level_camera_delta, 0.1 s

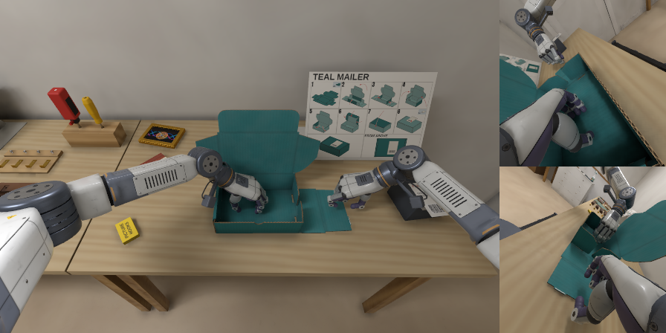R 279 627 401, -12 99 0, -99 -12 0, 24, tips 16 20 106, 17 75 108, 6 43 74, -10 40 66, -22 38 59. L -7 635 401, 1 100 0, -100 1 0, 41, tips 15 -20 124, 21 -75 125, 4 -77 125, -12 -76 121, -28 -79 109. Base. Head 0 48. Camera 652, 0 74 67, 100 0 0

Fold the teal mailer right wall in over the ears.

R500524502500500500501t500500500i500500500m500500500r500501500l500500500 L496514499499500501518t499515501i500496501m500498500r500500500l500501500 B500500500
